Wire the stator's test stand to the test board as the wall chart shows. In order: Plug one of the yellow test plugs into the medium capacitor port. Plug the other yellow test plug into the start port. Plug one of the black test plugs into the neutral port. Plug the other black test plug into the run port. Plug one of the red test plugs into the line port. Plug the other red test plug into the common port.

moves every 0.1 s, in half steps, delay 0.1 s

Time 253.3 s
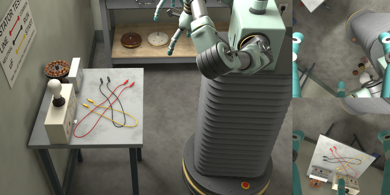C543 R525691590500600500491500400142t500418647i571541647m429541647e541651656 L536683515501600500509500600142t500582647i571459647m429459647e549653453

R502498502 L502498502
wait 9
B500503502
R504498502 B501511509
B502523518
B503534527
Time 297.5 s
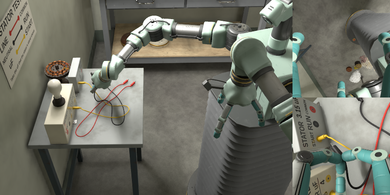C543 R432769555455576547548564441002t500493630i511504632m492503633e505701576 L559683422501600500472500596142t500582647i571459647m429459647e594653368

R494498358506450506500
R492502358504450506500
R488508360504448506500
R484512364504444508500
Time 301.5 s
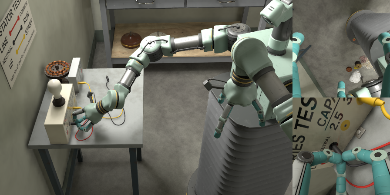C543 R415778506422562501562578499002t500493631i511504633m492504633e502713556 L560683422500600500472500596142t500582647i571459647m429459647e594653368

R492496504501500518500
R488498504501500530500
R482498505501500530500
R476496503
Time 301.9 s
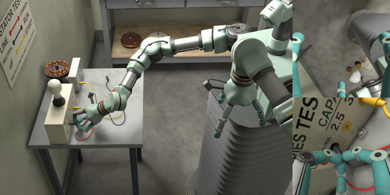C543 R414778506416554501554584499002t500494630i511504633m492505633e503716556 L560683422500600500472500596142t500582647i571459647m429459647e594653368

R472496503
R470496501
R470494505
R470492507
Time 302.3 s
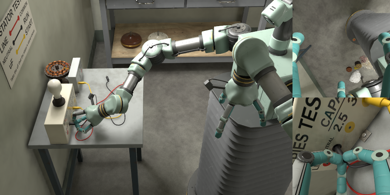C543 R413778506414551501551586499003t500495629i512506631m492506632e503718555 L561683422500600500472500596142t500582647i571459647m429459647e594653368

R472494511
R472498511t500500502i493496498m506494498
R482498511
R490496508
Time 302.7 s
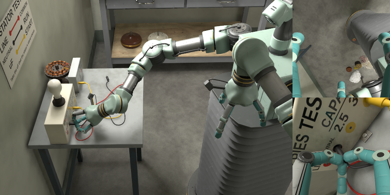C543 R413778506414551501551586499003t500495629i512507631m492507631e503718554 L560683422500600500472500596142t500582647i571459647m429459647e594653368

R498496508
R504496506
R508496506
R510496506
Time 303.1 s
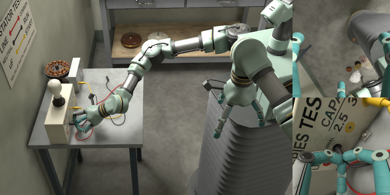C543 R413778506414550501550586499002t500494630i511505632m493506633e503718555 L559683421501600500472500596142t500582647i571459647m429459647e593653368

Rt500501499i492497495m507495495
Rt500502498i491497494m508495494
hold
hold
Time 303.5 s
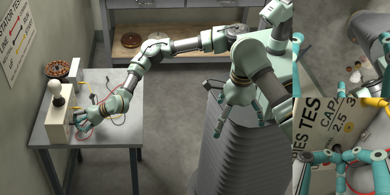C543 R414778506413550501550587499002t500493631i511504633m492504633e503718557 L559683422501600500472500596142t500582647i571459647m429459647e594653368

R506496502
hold
Rt500503498i491497495m509496494
R504496502t500499499i495499496m505498495
R502496502t500492501i502503499m497503498
Rt500488502i506506500m492506499
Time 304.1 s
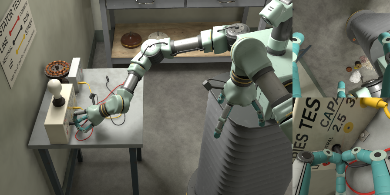C543 R414778506413550501550587499003t500492631i510504633m491503633e503718557 L559683422501600500472500596142t500582647i571459647m429459647e594653368

R504496502t500489502i507506501m491507500
Ri506504501
R504498502i503502500m497502500
hold
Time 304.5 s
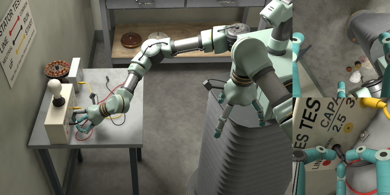C543 R414778506413550501550587499023t500480633i517510633m483510633e503718557 L560683422501600500472500596142t500582647i571459647m429459647e594653368

hold
hold
R510488500500500496500
R520478499500500490500e494472502
R532456501499500478500
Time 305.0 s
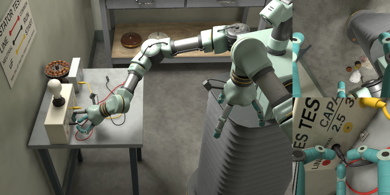C543 R415778506414551501551586499024t500480633i517510633m483510632e503716558 L560683422501600500472500596142t500582647i571459647m429459647e594653368

R540442505499502468500
R541438523497512470500
R537448547495526478500
R538458577494538484500
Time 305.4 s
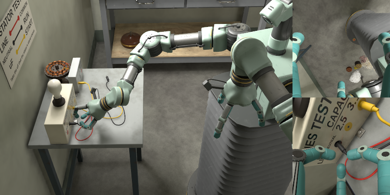C543 R421770508422562503562578497024t500480633i517510633m483510632e502706562 L560683422501600500472500596142t500582647i571459647m429459647e594653368

R539462601494546488500
R544468619494550488500
R546474627494550490500
R548480631494548490500
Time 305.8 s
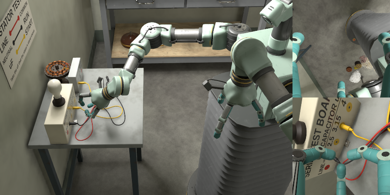C543 R427765524429568519565573479024t500480633i517510633m483510632e504702571 L559683422501600500472500596142t500582647i571459647m429459647e594653368

R548486631494546490500
R548490633494544490500e524482569
R546496633494544490500e524482563
R546502633494544490500
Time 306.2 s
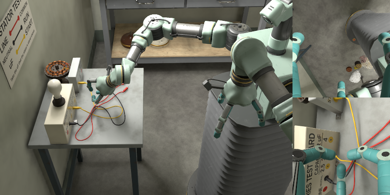C543 R434763544439572533561569460024t500480633i517510633m483510632e508699583 L560683422501600500472500596142t500582647i571459647m429459647e594653368

R546508631494546490500
R544514631494548490500
R542524629494550490500
R538536627494556488500
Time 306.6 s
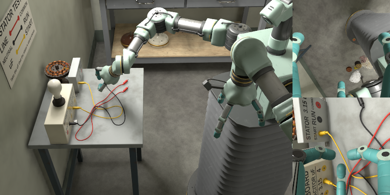C543 R441765565453577543552564444024t500480633i517510633m483510632e512698593 L560683422501600500472500596142t500582647i571459647m429459647e594653368

R532546619494560488500
R521550595494556488500
R512546566494548492500
R505532536496530494500
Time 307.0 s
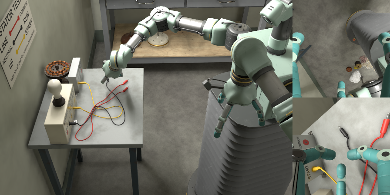C543 R446773584472581552536559428024t500480633i517510633m483510632e514701595 L559683422501600500472500596142t500582647i571459647m429459647e594653368

hold
hold
R504498500500502500500
hold
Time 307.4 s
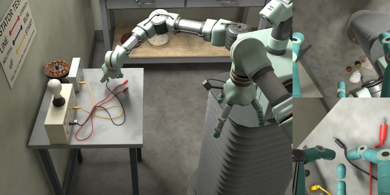C543 R446776587479582553530557424024t500480633i517510633m483510632e513702594 L559683422501600500472500596142t500582647i571459647m429459647e594653368

hold
R496508508
R491518518
R485534528500498500500
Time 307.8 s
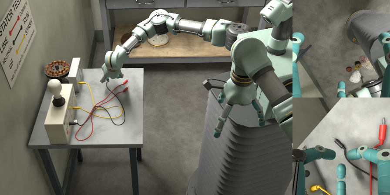C543 R446777587479582553529557423024t500480633i517510633m483510632e513703593 L559683422501600500472500596142t500582647i571459647m429459647e594653368

R483542535
R485544532
R489538526
R494532516
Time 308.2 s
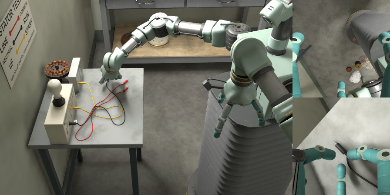C543 R443783592479582553530557424024t500480633i517510633m483510632e513708592 L559683422501600500472500596142t500582647i571459647m429459647e594653368

R498526508t500505500i496498500m503498500
R502518504t500506499m504498500
R502510500t500506499i496497500m504498500
R502504500t500504500i496497500m504498500
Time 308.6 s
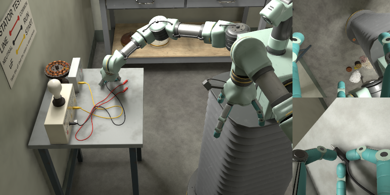C543 R443788594479582553530557424017t500485632i515508633m485509632e513710591 L559683422501600500472500596142t500582647i571459647m429459647e594653368

Rt500504500i496498500m504498500
Rt500504500i495498500m504498500
Rt500499500i499500500m504498500
Rt500500499i498499498m501499499
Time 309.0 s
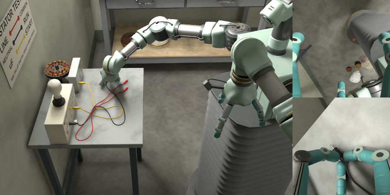C543 R442788594479582553530557424010t500488633i512506633m489507633e513710591 L560683422500600500472500596142t500582647i571459647m429459647e594653368

Rt500502498i495498496m504498496
R504494502t500504498i494498496m504498496
R504488502i494498497m505498497
R504476502
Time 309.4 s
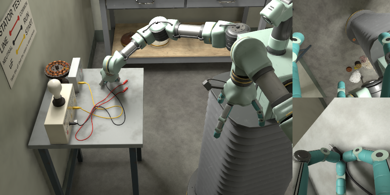C543 R442788594479582553530557424007t500489631i510505632m490505631e513710591 L559683422501600500472500596142t500582647i571459647m429459647e594653368

R502464500i495498497
R502456500t500502500i494497497m506498497
R502454498i494497496
R504466500
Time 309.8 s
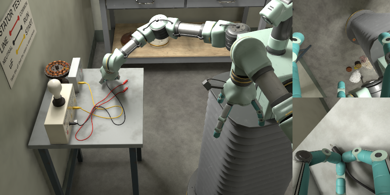C543 R442783594479582553530557424005t500492630i510505632m490505632e513707593 L559683422501600500472500596142t500582647i571459647m429459647e594653368

R502478498t500502499i494497496
Ri493497496m507497495
R502494500
Rt500502500
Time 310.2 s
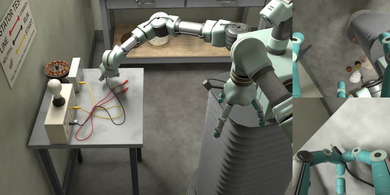C543 R443780594479582553530557424003t500493630i509504632m489504633e513706593 L559683422501600500472500596142t500582647i571459647m429459647e594653368

Rm508498495
hold
Rt500501500m507498496
hold
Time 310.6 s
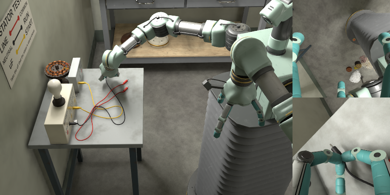C543 R443780594479582553530557424002t500494630i509504632m490504633e513706593 L559683422501600500472500596142t500582647i571459647m429459647e594653368

R504496498
Ri494498496
hold
hold
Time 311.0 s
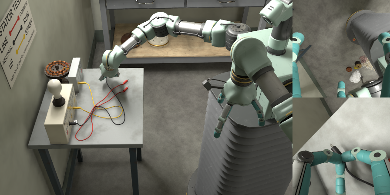C543 R443780594479582553530557424002t500494630i509504632m490504633e513706594 L559683422501600500472500596142t500582647i571459647m429459647e594653368

R500486498502486502500e502488506
R498474498504472504500
R492464498504454508500
R488460496506442508500
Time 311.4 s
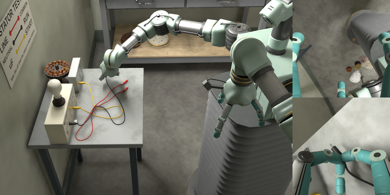C543 R442778593472581552538559429002t500494630i509504632m490504633e515704597 L559683422501600500472500596142t500582647i571459647m429459647e594653368

R480462495506434510500
R474468493506432510500
R468478493506430512500
R464486493506430512500
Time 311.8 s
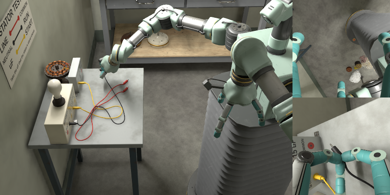C543 R437773592451577540557563448002t500494630i509504632m490504633e521702605 L560683422501600500472500596142t500582647i571459647m429459647e594653368

R458496493508430512500i493498496
R454500495508430512500m508498495
R450508498508430510500t500502499i492497495m509497495
R448512498506430510500m509497494
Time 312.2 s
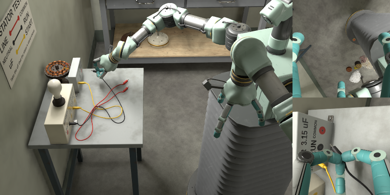C543 R430773591437573524568568471002t500494630i509504632m490504633e525703609 L559683422501600500472500596142t500582647i571459647m429459647e594653368

R454514499506438510500
R462510501504450510500i491497495
R476504501
R488500498502484504500
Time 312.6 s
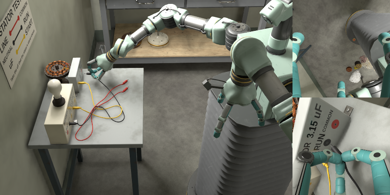C543 R423776591429570504570571495002t500494630i509504633m490503633e526705610 L559683422501600500472500596142t500582647i571459647m429459647e594653368

Rt500503499m509497494
hold
Rt500501500i494498496m507498496
Ri493497496
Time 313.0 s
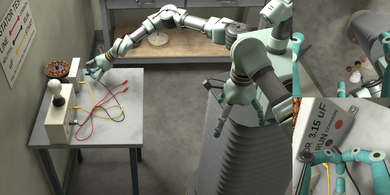C543 R421776590428569502569572499002t500494631i509504633m490504633e525705610 L559683422501600500472500596142t500582647i571459647m429459647e594653368

hold
hold
Rt500502499
hold
hold
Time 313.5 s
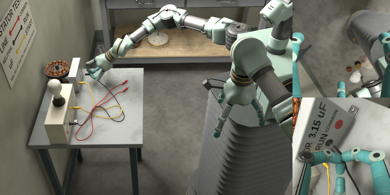C543 R421776590428569502569572499002t500494631i509504633m490504633e525705610 L559683422501600500472500596142t500582647i571459647m429459647e594653368

R498500494
R492506490498502500500
R488508488
R488508490
R488506492
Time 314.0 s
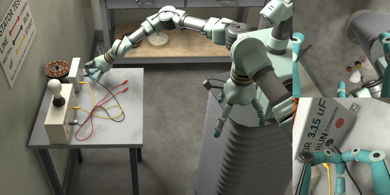C543 R420777589428570502569572498002t500494631i509504633m490504633e523706607 L559683422501600500472500596142t500582647i571459647m429459647e594653368

R490506492
R492502494
R492500496500500502500
R492496500500500508500
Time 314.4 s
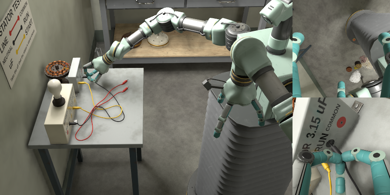C543 R418779588428569502569572498002t500494631i509504633m490504633e522707605 L559683422501600500472500596142t500582647i571459647m429459647e594653368

R492494500500500512500
R492494500502498516500i493497495m508497495
R492494500503498518500t500502499i492496494m509497494
Rt500503499i491496494m509496494
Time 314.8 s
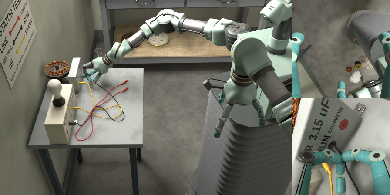C543 R416778589424565502565576498002t500494631i509504633m490504633e522709605 L560683422501600500472500596142t500582647i571459647m429459647e594653368

Rt500503498
Ri491495493m510496493
hold
hold
